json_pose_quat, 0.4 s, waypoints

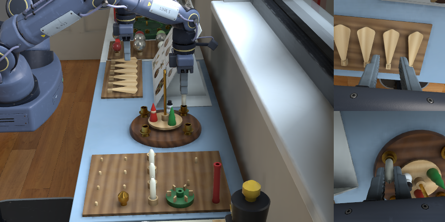R 570 -89 109, 0 0 -100, 0 -100 0, 13. L 393 186 124, 0 0 -100, 0 -100 0, 30. Base. Camera 442 -1519 743, 5 90 -44, 100 -6 -1
{"right": {"position": [0.570, -0.089, 0.109], "rotation": [0.002, 1.000, -0.001, 0.000], "gripper": 0.013}, "left": {"position": [0.393, 0.186, 0.124], "rotation": [0.000, -1.000, 0.000, 0.001], "gripper": 0.030}, "base": [0.000, 0.000, 0.000]}

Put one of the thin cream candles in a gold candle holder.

{"right": {"position": [0.570, -0.089, 0.091], "rotation": [0.002, 1.000, 0.000, 0.004], "gripper": 0.010}, "left": {"position": [0.393, 0.185, 0.124]}, "base": [0.000, -0.001, 0.000]}
